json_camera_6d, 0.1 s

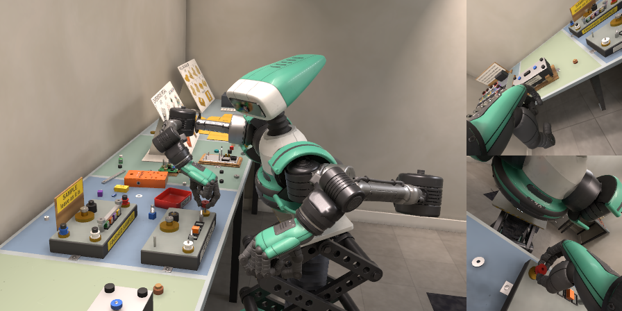R -84 140 1367, 0 95 32, 99 5 -15, 12, tips 15 33 124, 23 60 125, 6 58 125, -10 43 56, -22 41 51. L 70 232 862, -6 95 32, 100 5 4, 23, tips 16 -20 107, 17 -73 108, 6 -43 74, -10 -40 66, -22 -39 60. Base. Camera 663, 5 -94 -33
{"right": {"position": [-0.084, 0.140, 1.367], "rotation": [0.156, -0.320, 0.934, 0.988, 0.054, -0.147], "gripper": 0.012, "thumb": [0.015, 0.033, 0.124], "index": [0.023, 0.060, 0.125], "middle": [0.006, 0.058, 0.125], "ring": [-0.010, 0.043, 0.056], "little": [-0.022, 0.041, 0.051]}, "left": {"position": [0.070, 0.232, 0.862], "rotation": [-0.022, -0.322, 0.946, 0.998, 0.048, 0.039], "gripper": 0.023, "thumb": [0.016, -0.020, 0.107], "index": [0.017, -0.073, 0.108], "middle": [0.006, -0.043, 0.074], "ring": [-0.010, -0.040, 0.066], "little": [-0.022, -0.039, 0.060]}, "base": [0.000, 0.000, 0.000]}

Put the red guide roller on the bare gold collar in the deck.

{"right": {"position": [-0.085, 0.145, 1.368], "rotation": [0.156, -0.320, 0.934, 0.988, 0.054, -0.147], "gripper": 0.000, "thumb": [0.017, 0.041, 0.122], "index": [0.022, 0.053, 0.123], "middle": [0.006, 0.056, 0.125], "ring": [-0.011, 0.043, 0.056], "little": [-0.021, 0.041, 0.051]}, "left": {"position": [0.070, 0.232, 0.862], "rotation": [-0.022, -0.322, 0.946, 0.998, 0.048, 0.039], "gripper": 0.023, "thumb": [0.016, -0.020, 0.107], "index": [0.016, -0.074, 0.108], "middle": [0.006, -0.044, 0.074], "ring": [-0.010, -0.040, 0.066], "little": [-0.021, -0.039, 0.060]}, "base": [0.000, 0.000, 0.000]}
